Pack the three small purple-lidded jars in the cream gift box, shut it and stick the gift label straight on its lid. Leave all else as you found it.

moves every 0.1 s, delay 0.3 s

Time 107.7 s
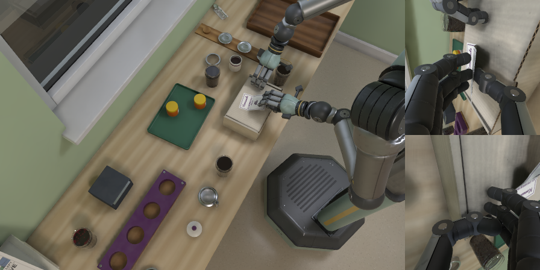C565 R559798455470586459461449423000t500522608i523529646m500524646r477524647e644695488 L561789424425549544546587483000t500508644i523489646m500495644r477489647e623744319

Rt500500501 L492486503498500495500t500497498m500511494
Rt500500502 L493488502498500496500t500495498m500511494
Rt500500501m500499499 L494490501498500496500t500493498
Rt500500499m500497498 L496491501499500497500
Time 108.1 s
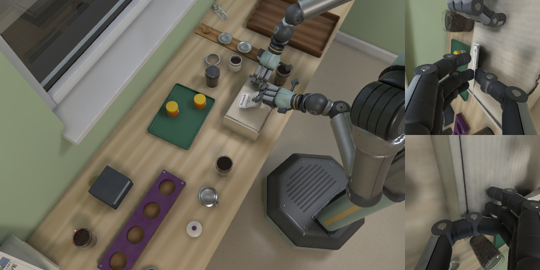C565 R559798455470586459461449423000t500522609i523529646m500526647r477523647e644695488 L556783426429556543553582481000t500510644i523489646m500496643r477489647e622745321

L497492501500499498500
Rm500499500 L497492500499499498500
Rm500500501 L497492500499500498500
Rm500501502 L497492500499500498500
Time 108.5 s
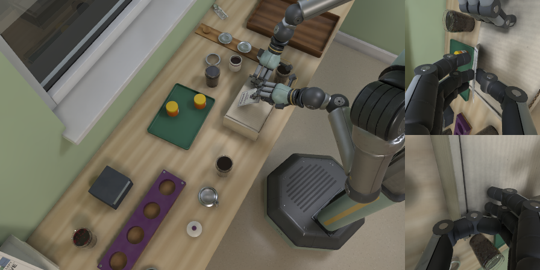C565 R559798455470586459461449423000t500522609i523529646m500524646r477523646e644695488 L554779427432560542557579479000t500510645i523489646m500497643r477489647e622746324

L498491500
Rt500500501 L499491500500500499500
L500492500e497501505
Rt500500501 L500494500
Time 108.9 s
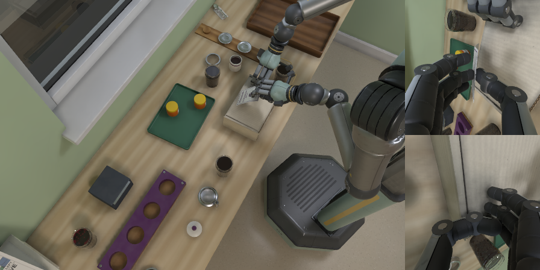C565 R559798455470586459461449423000t500522608i523529646m500524647r477523647e644695488 L553776427434563541560577479000t500510645i523489646m500497643r477489647e623746327

Rt500500502m500501501 L500496499
Rt500500501
Rt500500499m500501500 L500499499
hold
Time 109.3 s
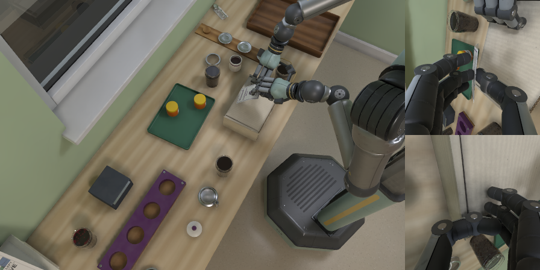C565 R559798455470586459461449423000t500521609i523529646m500524647r477523647e644695488 L553773427434563541560577479000t500510645i523489646m500497643r477489647e623747329

hold
Rm500501500 L501502498501501502500
L503505498503503506500
Rm500500499 L505508497505505510500
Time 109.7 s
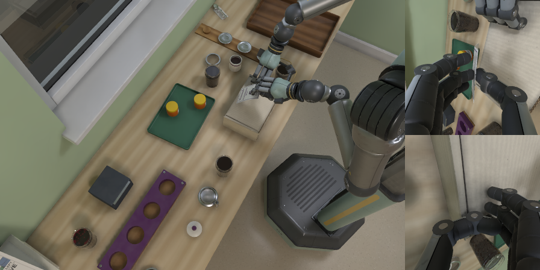C565 R559798455470586459461449423000t500522608i523529646m500525647r477523647e644695488 L553773427434563541560577479000t500510645i523489646m500497643r477489647e623747329

Rm500499499 L507510497506507512500
Rt500500501m500499500 L508512497507508513500
L507513497508508514500
Rt500500502 L508513497507507512500
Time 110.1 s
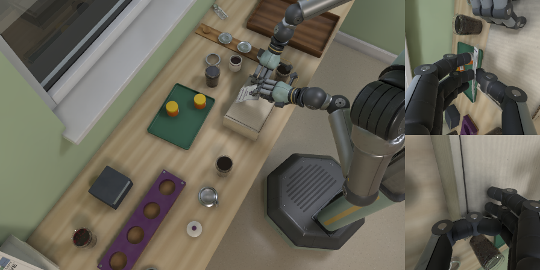C565 R559798455470586459461449423000t500522608i523529646m500525646r477523646e644695488 L554775427430554547551584479000t500510645i523489646m500497643r477489647e620746322

Rt500500501 L508514497506506510500
Rt500500499m500500501 L507514497504504507500
L505514497501503503500
L504513497499501499500
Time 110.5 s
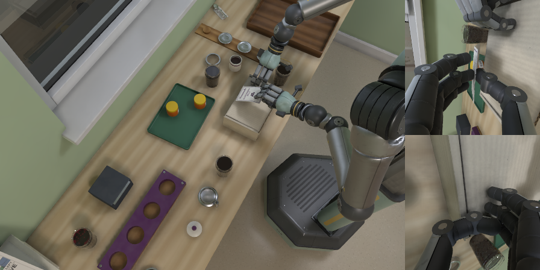C565 R559798455470586459461449423000t500521609i523529646m500525646r477523646e644695488 L557781426427535559532593484000t500510645i523489646m500497643r477489647e613743310

L505512497497500496500
L505511497496500493500
L504509497496500492500
L504507497496500492500
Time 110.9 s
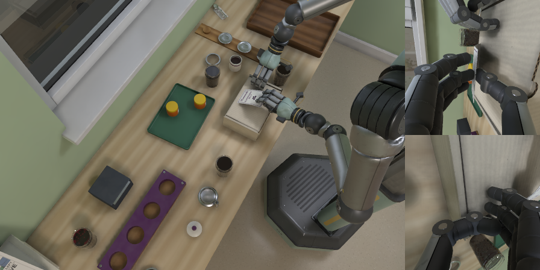C565 R559798455470586459461449423000t500521608i523529646m500525647r477523647e644695488 L559787425428532562529594484000t500510645i523489646m500497643r477489647e612742309

L503506498496500494500
L502504499497500496500
hold
hold
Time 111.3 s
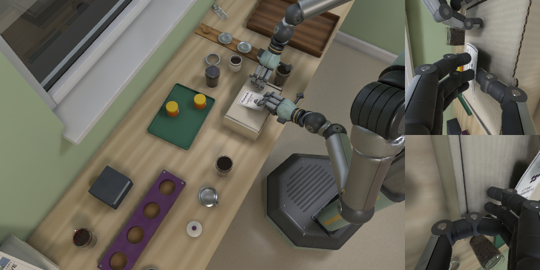C565 R559798455470586459461449423000t500522608i523529646m500525647r477523647e644695488 L561791424433544560539589478000t500510645i523489646m500497643r477489647e613742308

hold
R500500498
R499495497
R497489495
R493484490500500499500m500500499 L501499499
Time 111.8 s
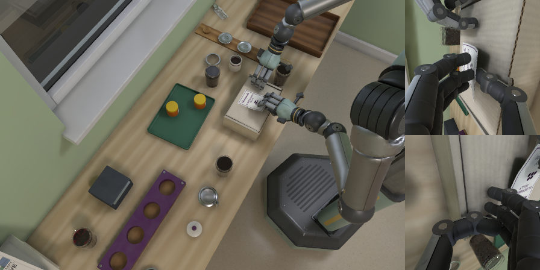C565 R559798455470586459461449423000t500521608i523529646m500525647r477523647e644695488 L561792424434547559541588477000t500510645i523489646m500497643r477489647e613742308

R489484485
R487489480500500499500t500500501
R486495477
R487500478t500500501
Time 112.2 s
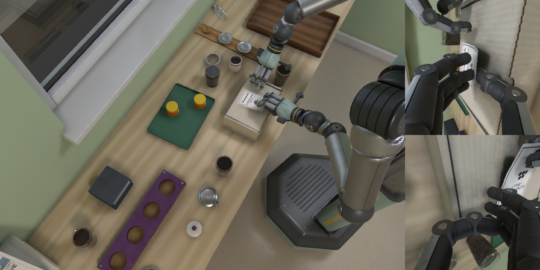C565 R557795453471586459460450423000t500521608i523529646m500525647r477523647e643693488 L561792424434547559541588477000t500510645i523489646m500497643r477489647e613742308

R489504479500500499500t500500502e485502485
R493507485t500500501e488503487
R496509491t500500499e493506490
R500511495e496508492
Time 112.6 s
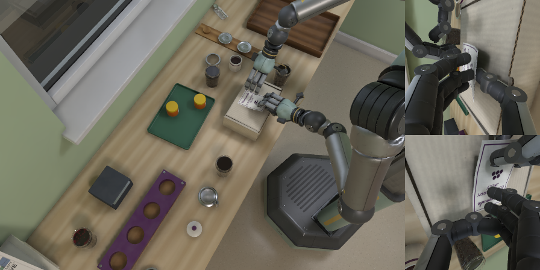C565 R551792444472586459460450423000t500521609i523529646m500525646r477523647e637693483 L561792424434546559541588477000t500510645i523489646m500497643r477489647e613742308

R501511498t500500498e498508493
R501509500e498507494
R502507500e498504496
R502506500e499503497
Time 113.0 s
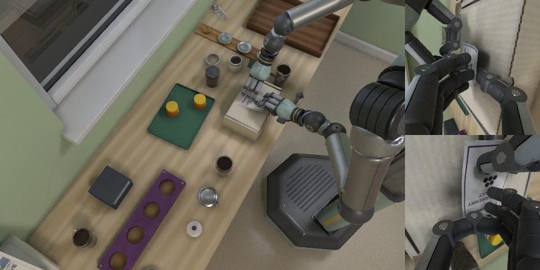C565 R549796439473587459459450423000t500521609i523529646m500525646r477523647e633695479 L561792424434547559541588477000t500510645i523489646m500497643r477489647e613742308

Rt500500501e499503497
Ri500497500r500498500
Rt500500502m500500501
Rt500500502 Lt500498499m500501500
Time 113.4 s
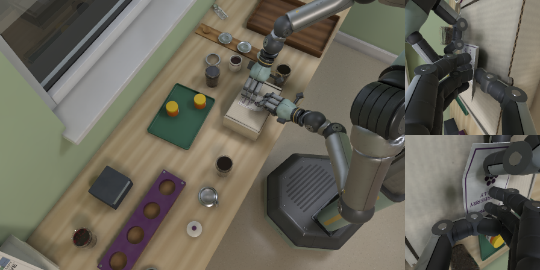C565 R548798439472586458460449424000t500522608i523531646m500525646r477525647e633697478 L561792424434547559541588477000t500511645i523489646m500497643r477489647e613742308

Rt500500501m500499501 L501497499t500499500
L501496499t500501500m500500499
L501497499i500499500m500500499r500499500
Rt500500498m500499500 L501497499t500500499i500498500m500499499r500498500
